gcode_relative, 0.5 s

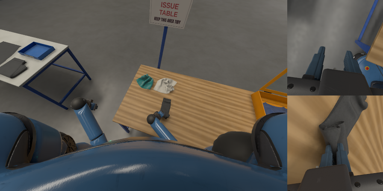R 383 -180 41, 40 -54 -74, 44 -60 67, 11. L 400 403 192, 32 15 -93, -15 -97 -21, 42. Base. Head 0 60. Camera 97 0 898, 50 0 -87, 0 -100 0

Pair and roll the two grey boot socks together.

T1 G91 G1 X-10.5 Y14.6 Z4.2 A2.3 B1.7 C0.1 S28.6
